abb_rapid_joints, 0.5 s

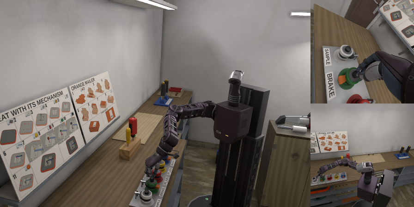R joints 97 8 -108 60 68 -66 75, 667 -15 98, 0 0 -100, 97 -25 1, 0, tips 13 33 105, 20 44 106, 5 46 105, -8 33 55, -18 32 50. Torso joints 557. Base. Camera 1326 761 817, -61 -72 -32, -77 64 4
MoveAbsJ [97.4,8.0,-108.3,59.8,68.5,-65.6,75.3], vmax, fine, tool0;
g_MoveTo 0.0;
Set_thumb [12.9,33.1,104.6];
Set_index [20.5,44.2,105.6];
Set_middle [4.8,45.5,105.3];
Set_ring [-8.4,33.3,55.2];
Set_little [-17.7,32.4,49.9];
Set_torso [556.8];
Set_base [0.0,0.0,0.0];

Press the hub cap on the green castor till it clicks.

MoveAbsJ [96.7,7.9,-108.4,59.5,67.9,-65.1,75.6], vmax, fine, tool0;
Set_thumb [14.0,45.4,99.9];
Set_index [18.6,37.5,102.8];
Set_middle [4.9,40.0,102.5];
Set_ring [-8.4,33.4,52.7];
Set_little [-17.2,32.7,47.5];
Set_base [-0.1,-0.2,0.0];
